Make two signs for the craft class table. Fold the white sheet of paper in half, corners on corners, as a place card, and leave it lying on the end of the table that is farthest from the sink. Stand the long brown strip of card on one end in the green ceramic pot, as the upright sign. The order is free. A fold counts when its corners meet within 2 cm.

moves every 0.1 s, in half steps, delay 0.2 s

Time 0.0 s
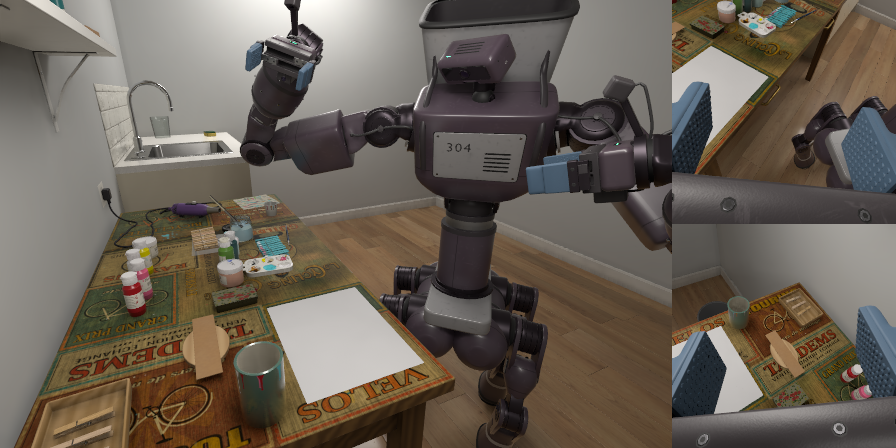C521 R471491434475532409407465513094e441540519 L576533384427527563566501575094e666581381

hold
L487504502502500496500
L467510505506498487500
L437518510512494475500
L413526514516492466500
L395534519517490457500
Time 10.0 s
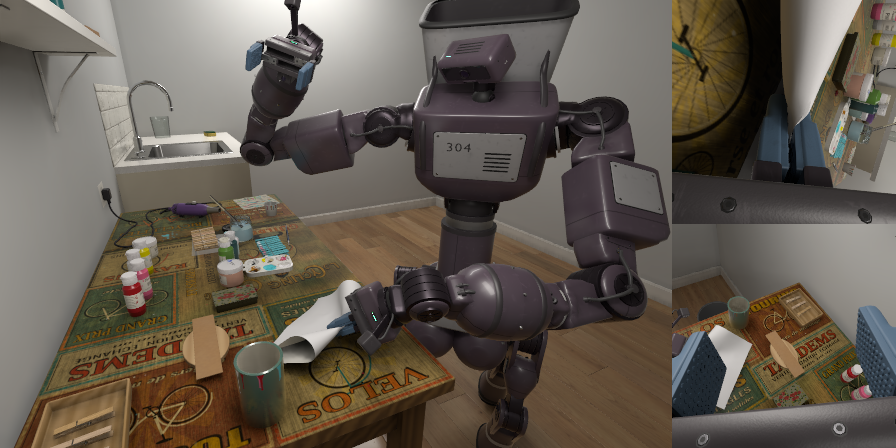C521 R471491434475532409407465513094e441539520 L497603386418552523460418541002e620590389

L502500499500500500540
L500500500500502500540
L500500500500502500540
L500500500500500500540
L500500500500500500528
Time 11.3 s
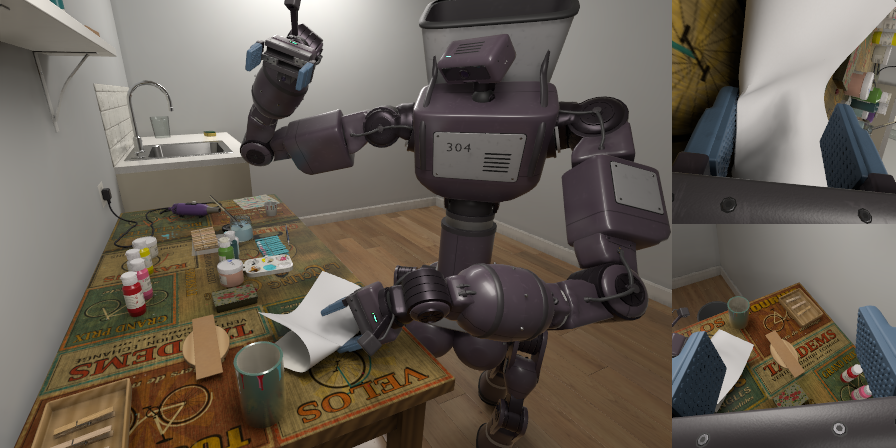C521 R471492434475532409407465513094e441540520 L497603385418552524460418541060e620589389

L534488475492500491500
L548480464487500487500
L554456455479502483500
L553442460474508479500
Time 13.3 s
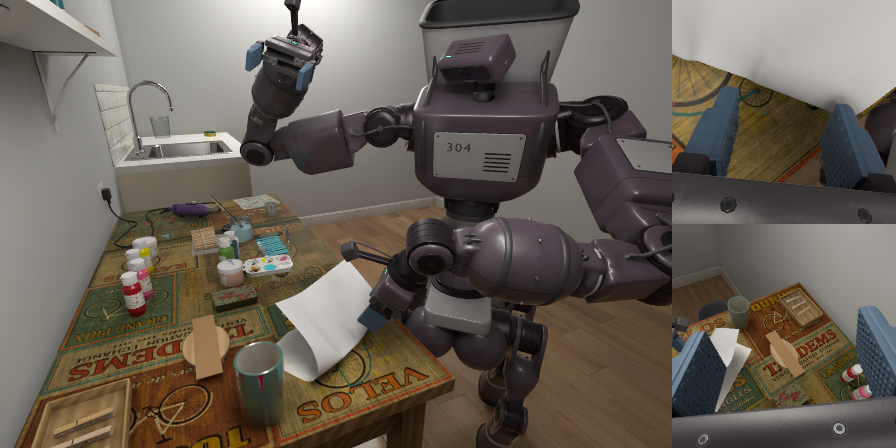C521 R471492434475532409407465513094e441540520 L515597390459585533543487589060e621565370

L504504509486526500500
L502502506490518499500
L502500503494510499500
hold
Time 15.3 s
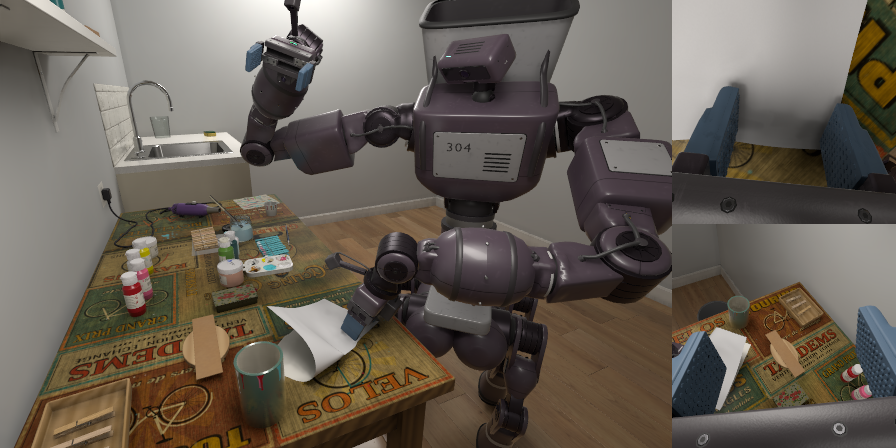C521 R471492433475533409407465513094e441540520 L509610399466591525558500581060e611567374

L445476424
L441492417
L441502417
L447510423
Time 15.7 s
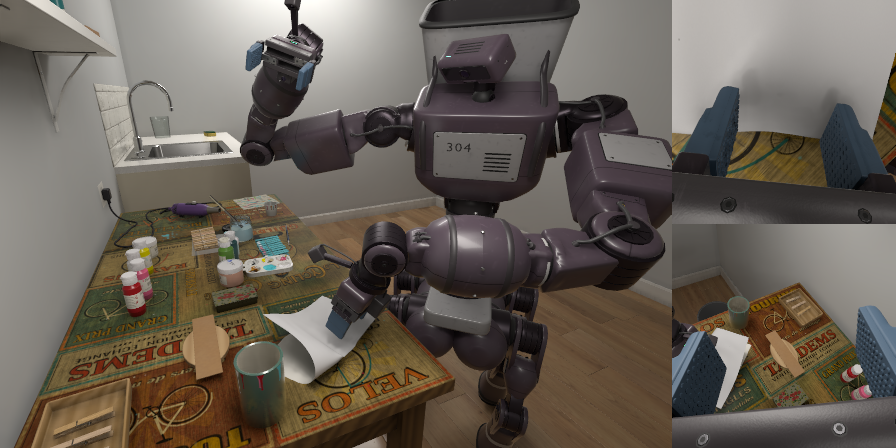C521 R471492434475532409407465513094e441539520 L501603387466591525558499581060e605560373

L464530449
L485548477
L498550497
L500538500
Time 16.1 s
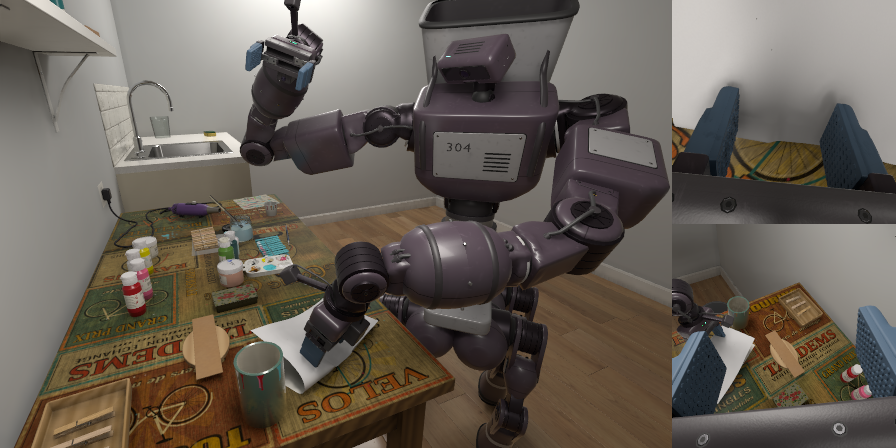C521 R471492434475532409407465513094e441539520 L492606375466591525558499581060e593556378

L500520500
hold
hold
hold
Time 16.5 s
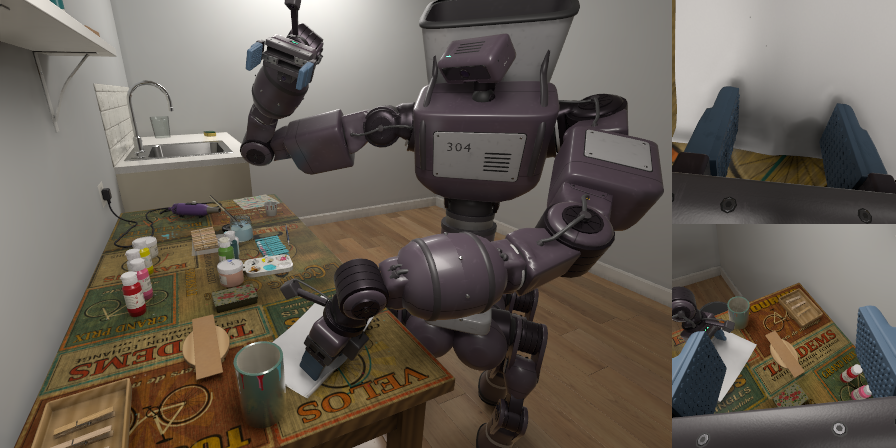C521 R471491434475532409407465513094e441539520 L492611374466591524558500581060e592559380

hold
hold
L504484499
L509458499
L519430497
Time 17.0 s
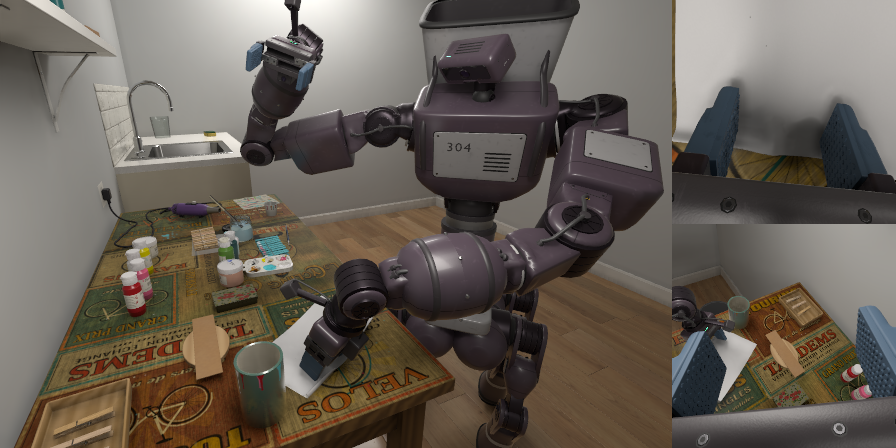C521 R471492434475532409407465513094e441540520 L492611374466591525558500581060e592559380

L529422497
L528436496
L519460497e523494485
L509482499
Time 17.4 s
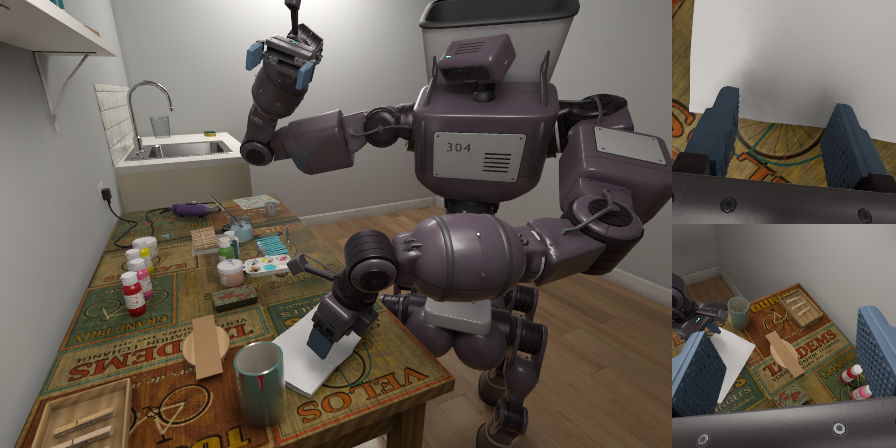C521 R471491434475532409407465513094e441539519 L496598374466591524558500581060e597555375

L506494501
hold
L500500500
hold
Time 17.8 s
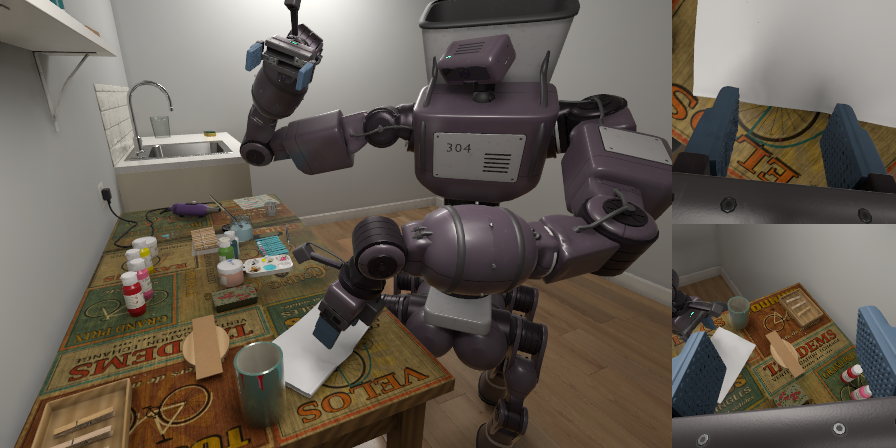C521 R471491434475532409407465513094e441540519 L498595374466591524558500581060e600554373

L503504508500500500524
L511506524
L521510546
L527514563
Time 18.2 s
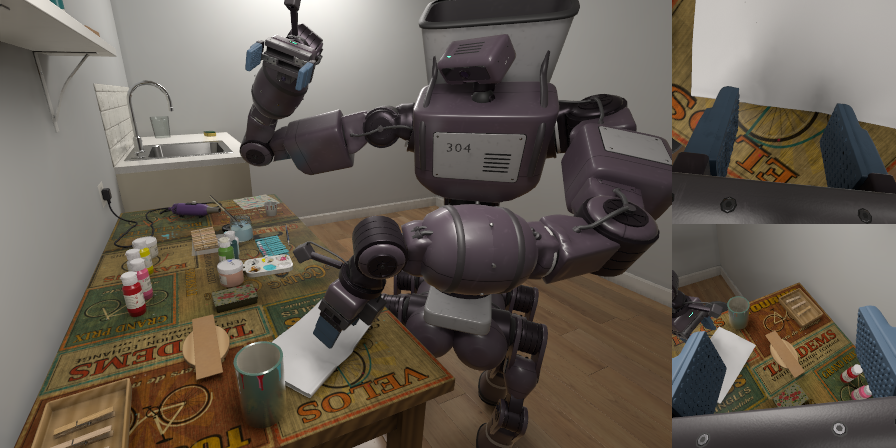C521 R471491434475532409407465513094e441540519 L499595375466591525558500581060e600554373

L529524569
L525536560
L518544541
L509550521
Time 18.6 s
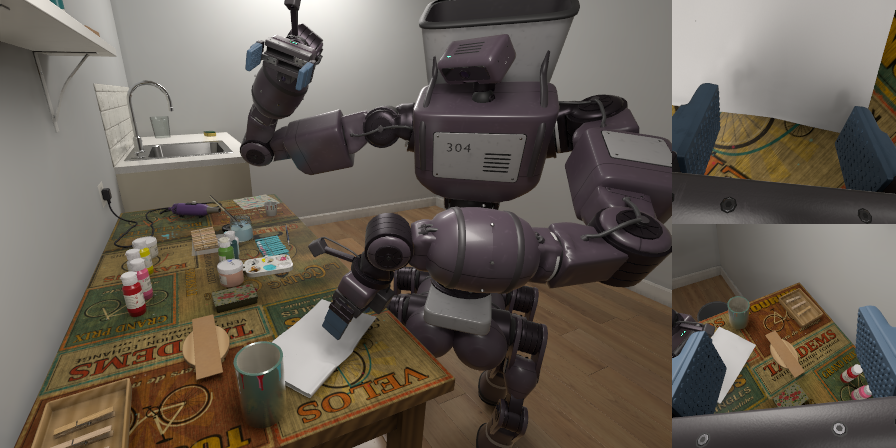C521 R471491434475532409407465513094e441540519 L504598387466591524558500581084e606558372

L502546506
L500542500
L500534500
L502530499
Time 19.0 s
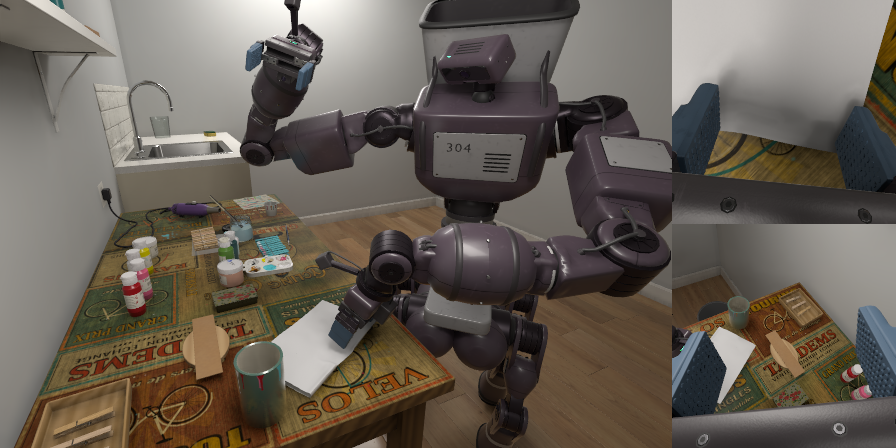C521 R471491434475532409407465513094e441540519 L506607390466591524558500581084e608563373

L499522498
hold
hold
hold
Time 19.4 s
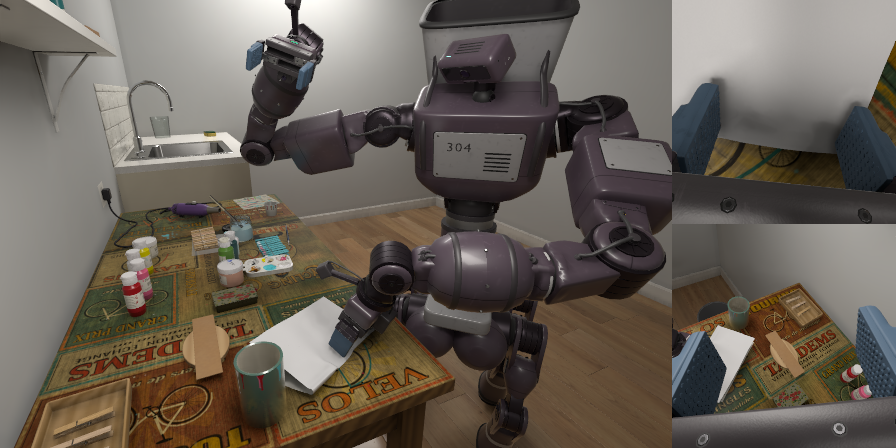C521 R471491434475532409407465513094e441539519 L506611390466591525558500581084e608565375

L500504500
L502490499
L502466496
L507440493
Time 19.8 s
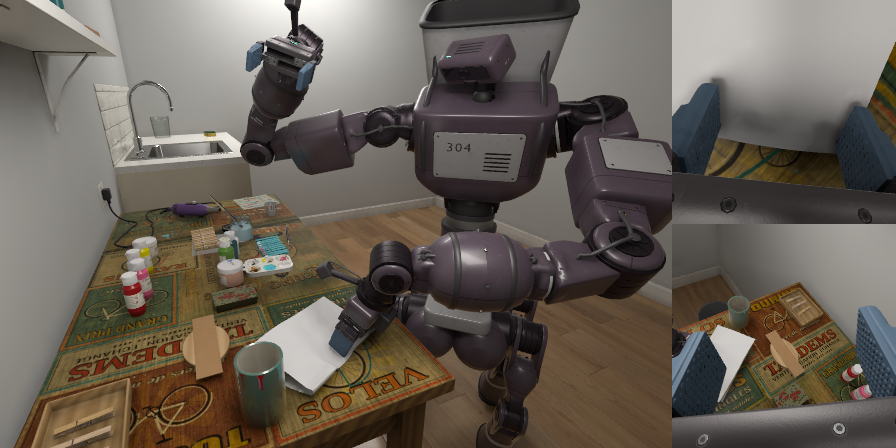C521 R471492434475532409407465513094e441540520 L506611390466591525558500581084e608565375

L513428491
L518436488
L517448486
L513462491
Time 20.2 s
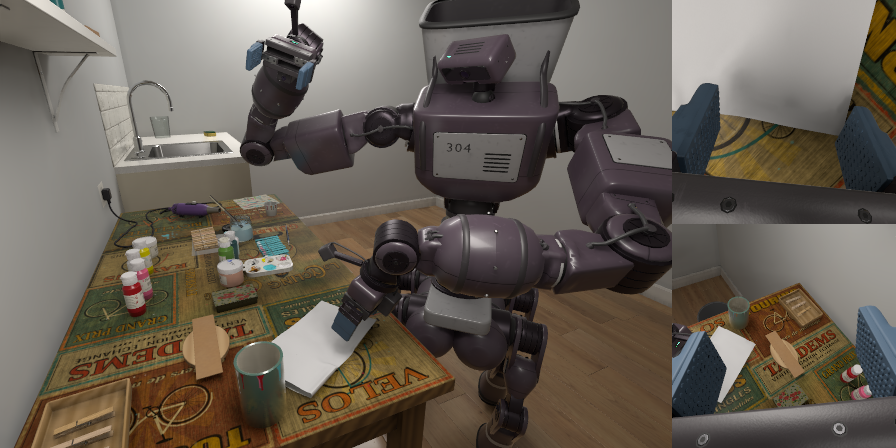C521 R471491434475532409407465513094e441539519 L508600389466591524558500581084e609561372

L508476494
hold
hold
hold
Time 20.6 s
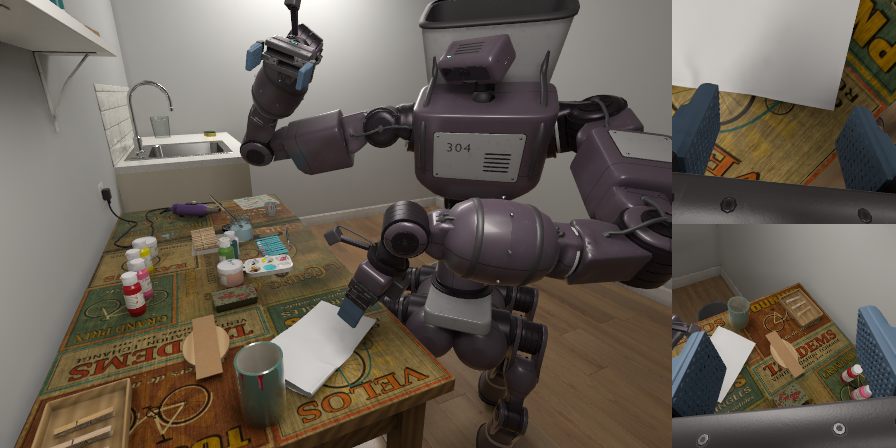C521 R471491434475532409407465513094e441540519 L510593387466591524558500581084e612557369

hold
R504508488503500491478 L513486498
R507518474507500481500 L530468495
R514528455510498467500 L552448488
R519536445513498458500 L565440486
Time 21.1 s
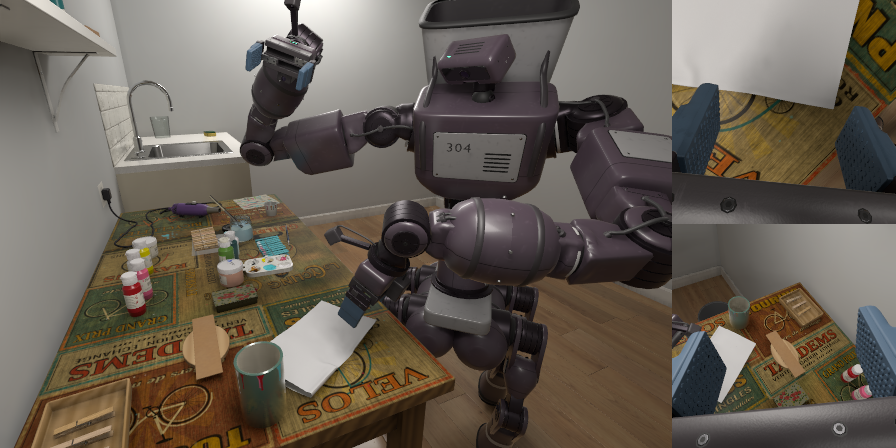C521 R471492433475533409407467513094e441539519 L511593387466591525558500581084e613557368

R520544436516498451500 L586438484
R520548432518502447500 L600444484
R521552434520506446500 L613454483
R519552437521508445500 L616462483
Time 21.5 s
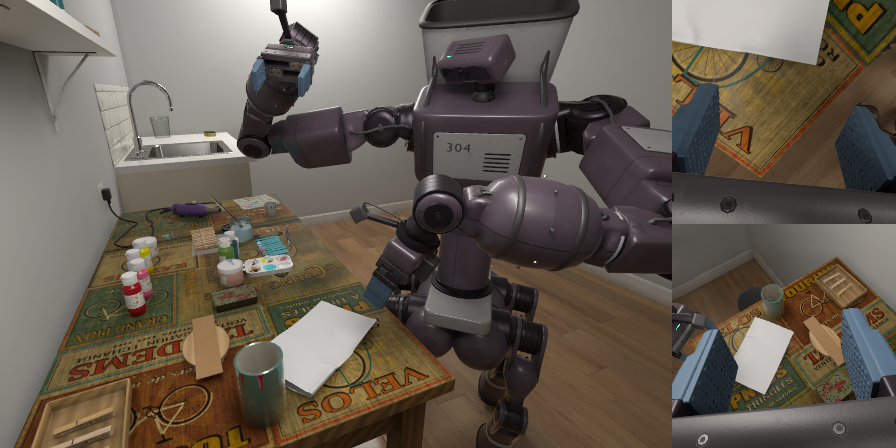C521 R474499423487546412401491510072e440533517 L523581384466591524558500581084e624552363

R515556442524512449500 L619468484
R512556446525514450500 L617470485
R510556453526518452500e506422491 L614470484
R506554458525520455500e507416493 L611470487
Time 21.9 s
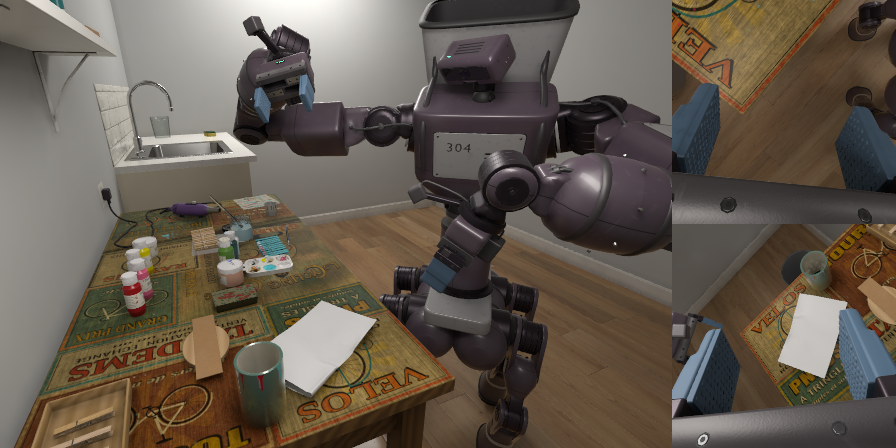C521 R477509410503560420405526517072e439522514 L546573381466591524558500581084e646548360

R500550467523524459500e504446481 L604472487
R496546472522524464500 L599474487
R492550474522526464500e488544453 L592476487
R490554473525528465500e488558448 L588478488
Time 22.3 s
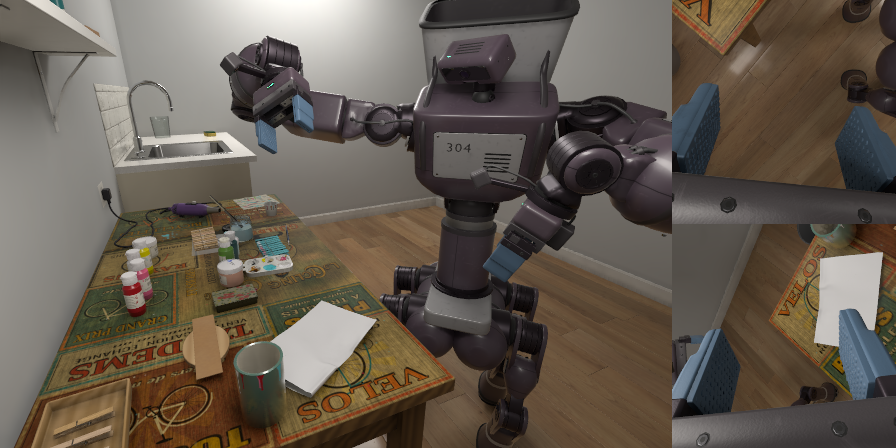C521 R479520401513571430421550535072e440507512 L568567378466591524558500581084e668542363

R487558473526532464500 L578480487
R480554477526536464500 L559480492
R476556485526540464500 L538488496
R470558487526542466500 L515498497
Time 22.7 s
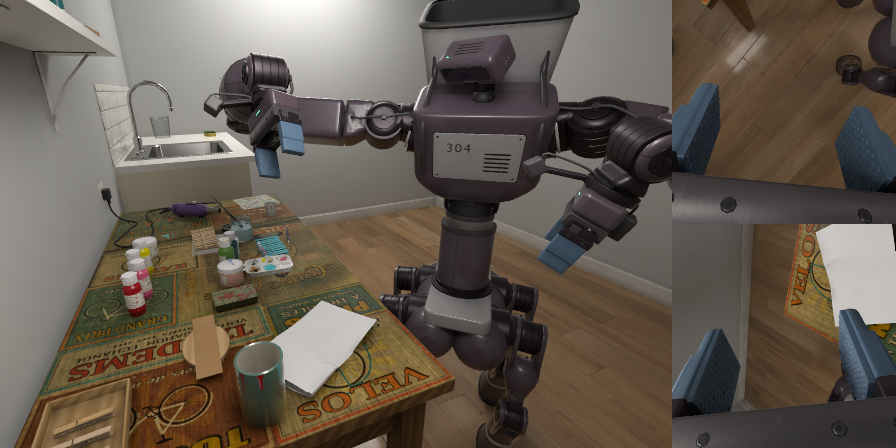C521 R476530396519577439444559558072e438516503 L585562376466591524558500581084e686536369

R467558490525542469500
R465554494523542470500 L500500500501500502500
R461552499523544473500
R456552503523546473500 L500500500500500500500
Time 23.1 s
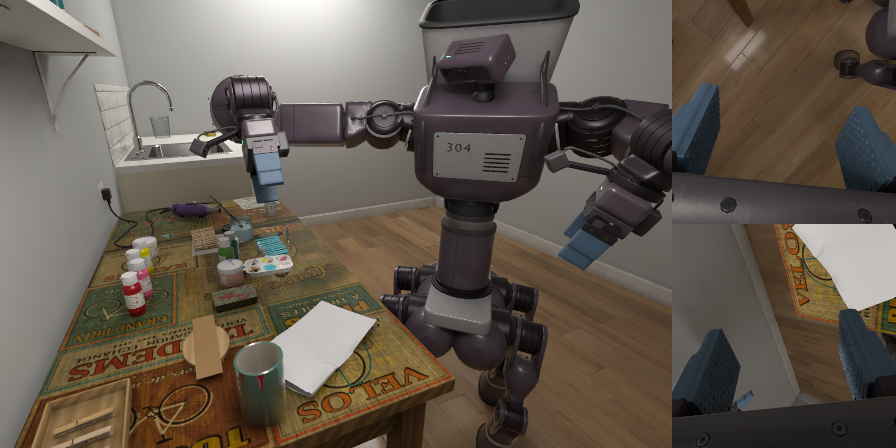C521 R471542393523582448478557579072e438522499 L590561375466591525558500581084e691534371

R453552505521548474500
R449550510521550477500
R447548514521550477500
R446546516521550477500
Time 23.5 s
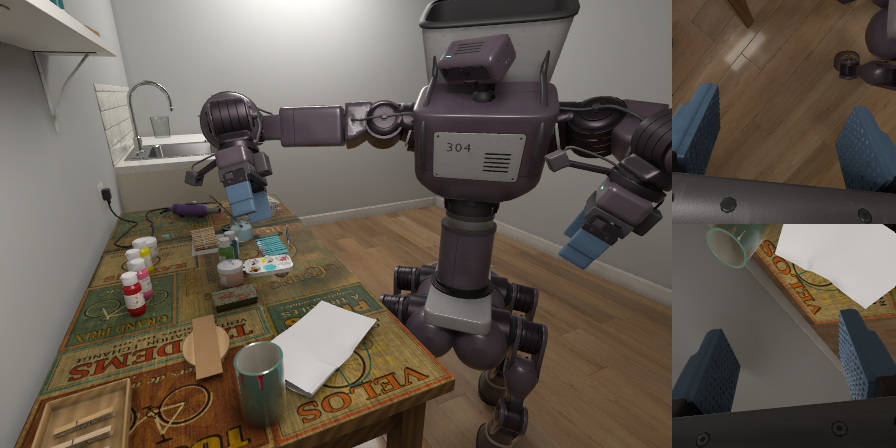C521 R462552393524585454515544589072e438525499 L591561375466591525558500581084e691533371

R443548519519550478500
R439544524518552481500
R438542529517552482500
R437540535515552483500
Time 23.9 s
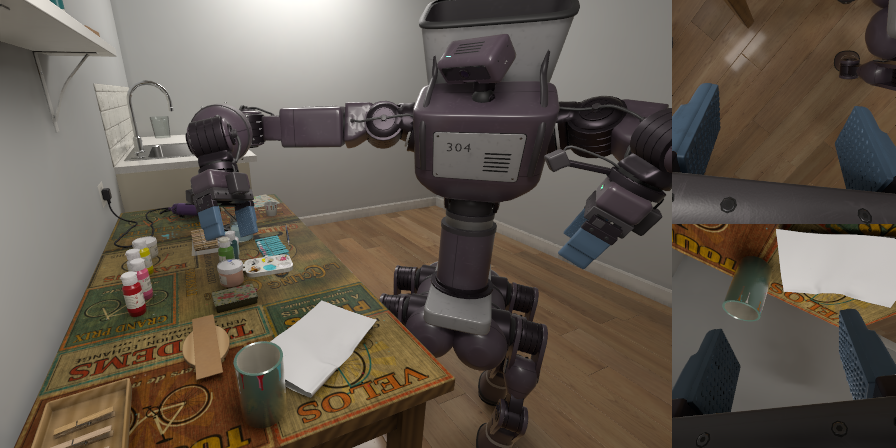C521 R452562396523588458551526582072e438525502 L590561375466591525558500581084e691533371

R435548536515552483500e503476522
R437564535513552484500
R443578530512546485500
R464592521508532490500
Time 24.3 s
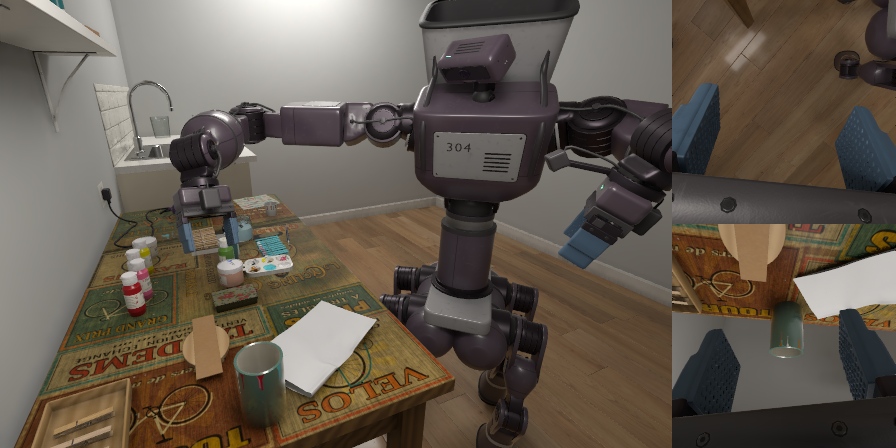C521 R439571402519589460580510560072e438522507 L591561375466591525558500581084e691533371

R481586510504516495500
R493568504502506499500
R498542501
R500520500
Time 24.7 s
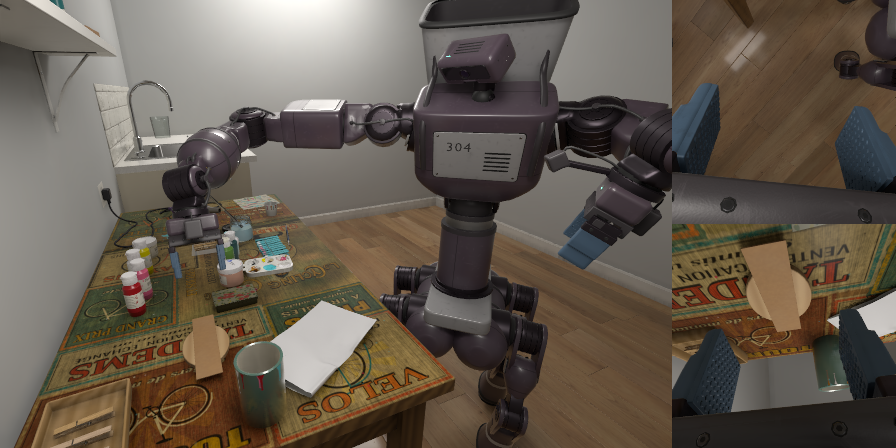C521 R430587407517590461592500539072e438526508 L590561375466591525558500581084e691533371

hold
hold
R502510489500500500490
R504524473
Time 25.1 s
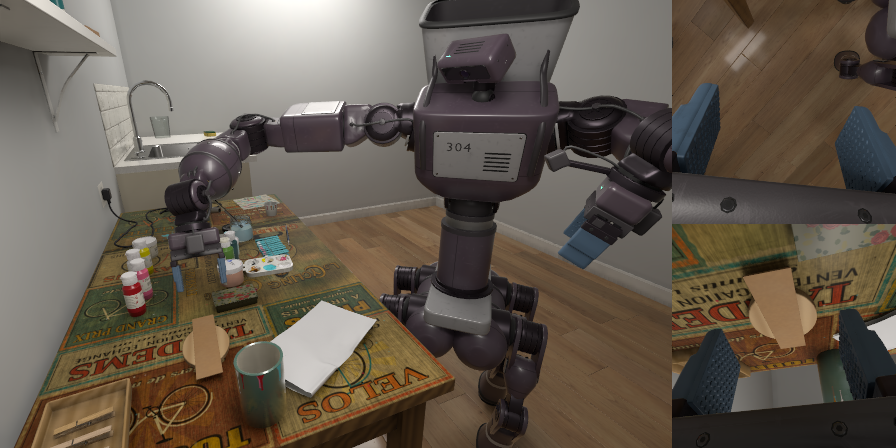C521 R430593407517590461592500539072e438530508 L590561375466591525558500581084e691533371

R507542457
R509550451
R509554458
R506552470
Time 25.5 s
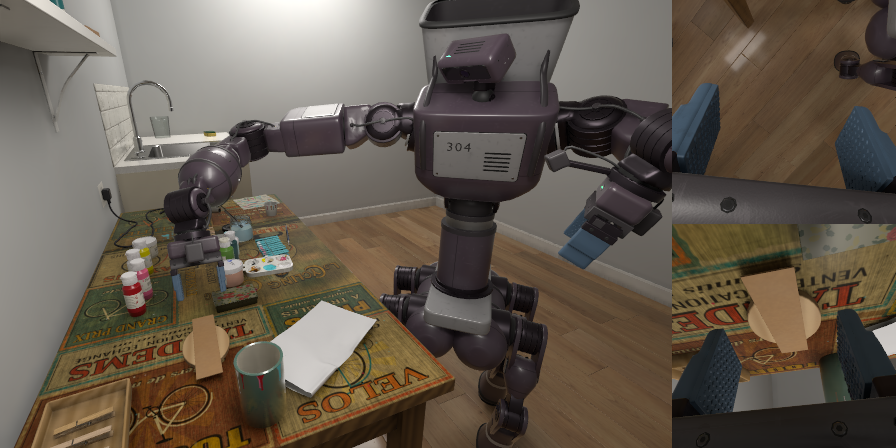C521 R431597402517590461592500539063e439535504 L591561375466591525558500581084e691533371

R503546483
R501534494
R500518500
hold
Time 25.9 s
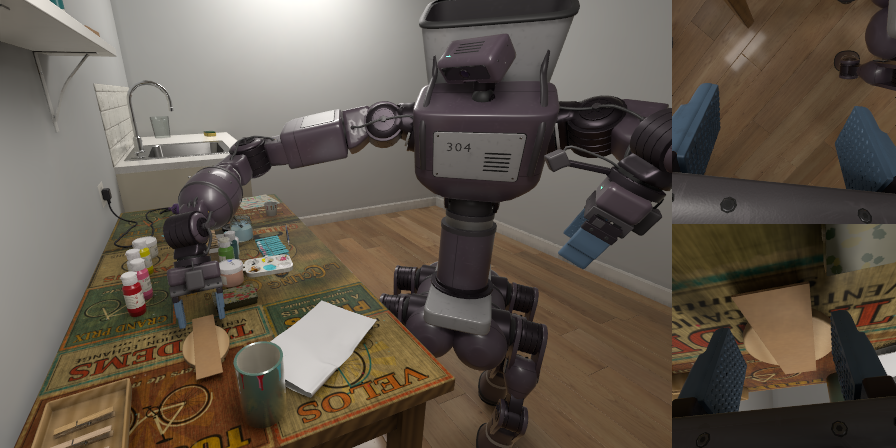C521 R432608396517590461592500539062e440545497 L590561375466591525558500581084e691533371

R500502500
hold
hold
R500500500500500500477
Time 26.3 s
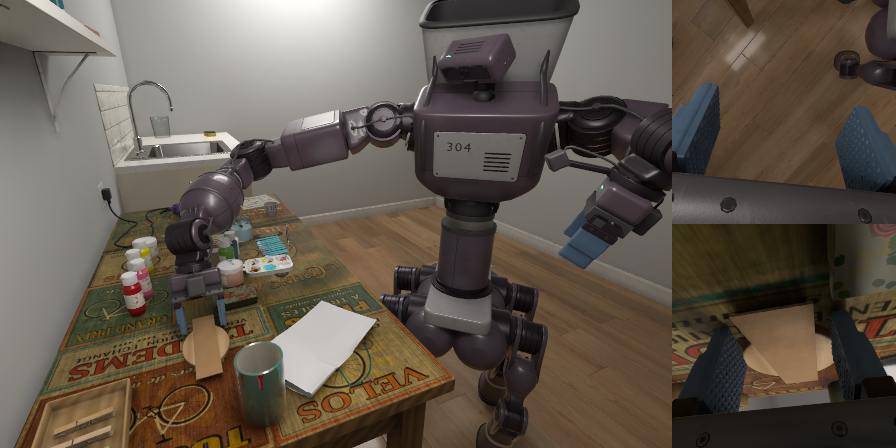C521 R432610396517590461592500539062e440546496 L591561375466591525558500581084e691533371

hold
hold
hold
hold
hold
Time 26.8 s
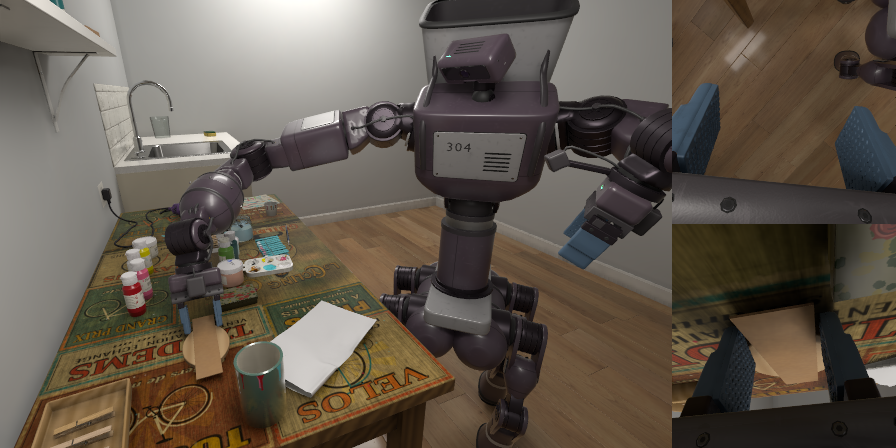C521 R432610396517590461592500539042e440546496 L591561375466591525558500581084e691533371

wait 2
R500478500
R500452500
R499416498
R501396497501498502500
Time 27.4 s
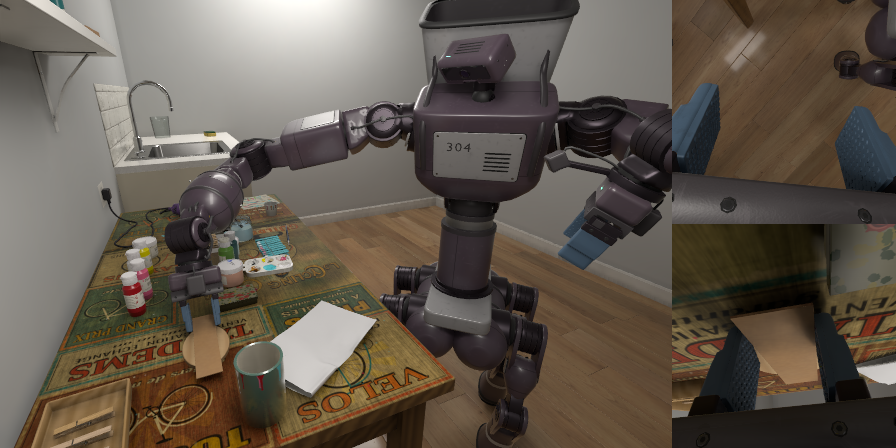C521 R432608396517590461592500539042e440546497 L590561375466591525558500581084e691534371

R507380488504492509500
R516380480506482520500
R525402469508472531500
R531430463511466538500
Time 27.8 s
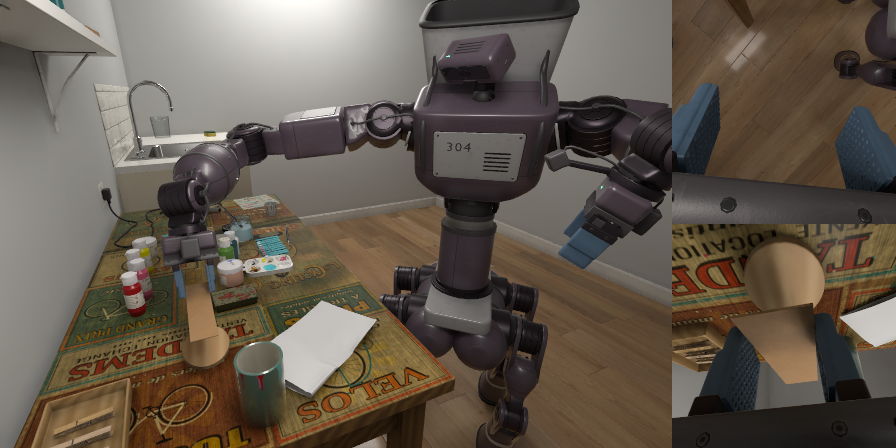C521 R433587395514592463591503542042e438535498 L591561375466591525558500581084e691533371

R535454458513464542500
R535458455514462543500
R536460457511462543500
R536460457511462543500
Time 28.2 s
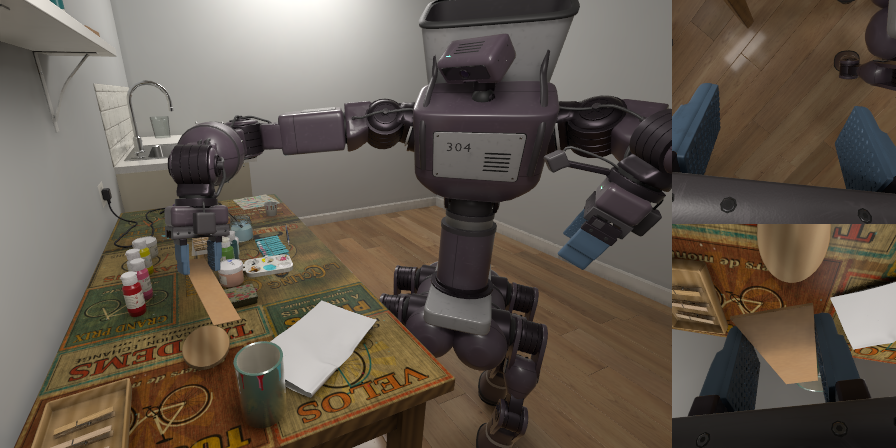C521 R439573387497596471575521562042e438530489 L590561375466591525558500581084e691533371

R534460456511462543500
R534458454514462543500
R535460455514462543500
R535460455513462544500
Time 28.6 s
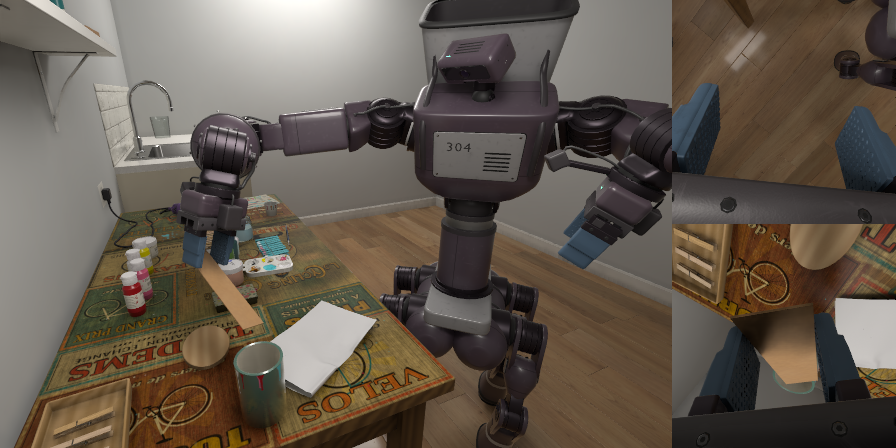C521 R446565379475594476548534581042e440530476 L591561375466591525558500581084e691533371

R535464455511462543500
R534466454511462543500
R536468452511462543500
R536468452513462544500
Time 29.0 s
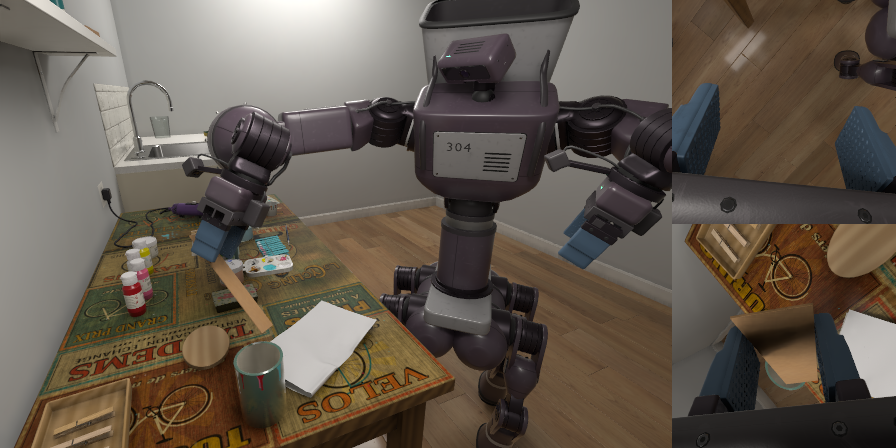C521 R453557369454585475514535593042e443528463 L591561375466591525558500581084e691533371

R537472454513462544500
R537476454513462542500
R537478454513464542500
R537480451511464543500
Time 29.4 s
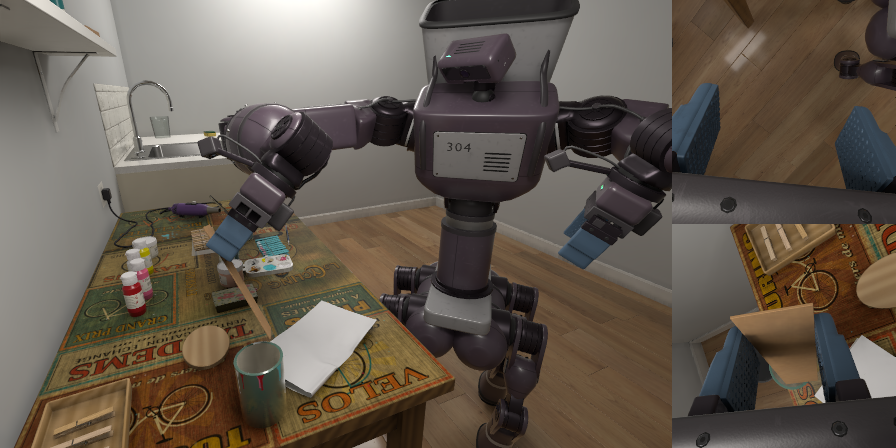C521 R460551360437571467479525594042e448525453 L591561375466591525558500581084e691533371

R535484455511466538500
R529488464509470532500
R521490474507478524500
R517494482504486517500
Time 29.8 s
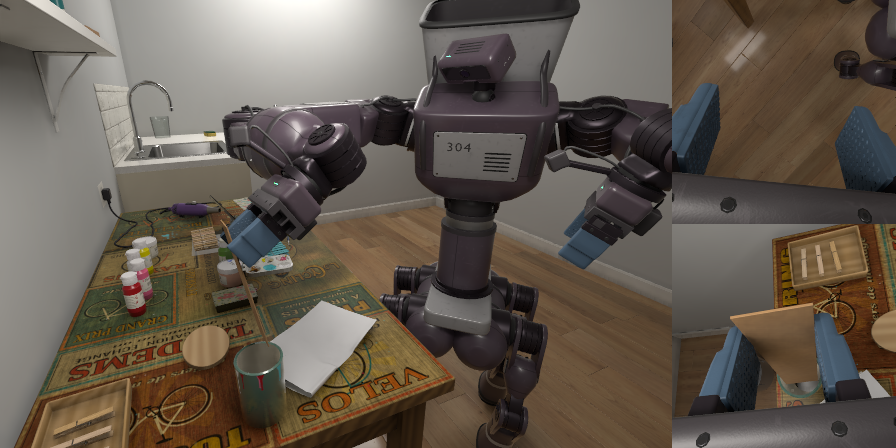C521 R467547351429555457452508588042e452523444 L591561375466591525558500581084e691533371

R508496490503492508500
R502500496
hold
hold
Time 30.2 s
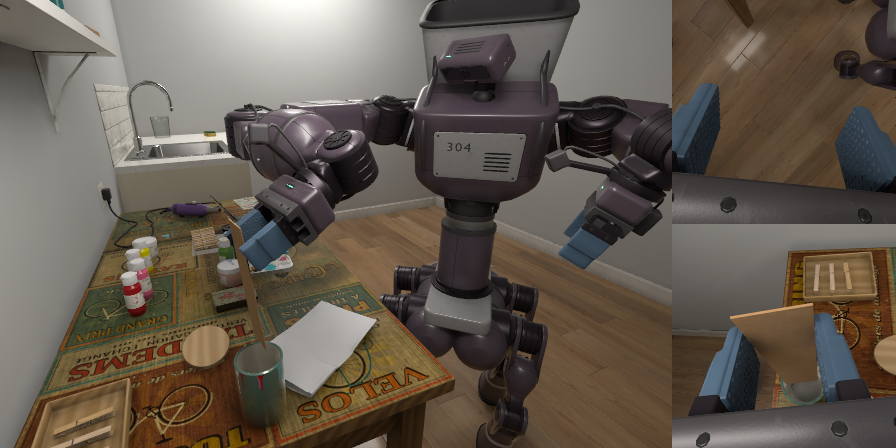C521 R470546348428549451444500583042e454522442 L591561375466591525558500581084e691533371

hold
R496520498
R493542497e499512498
R492566496
R492576496
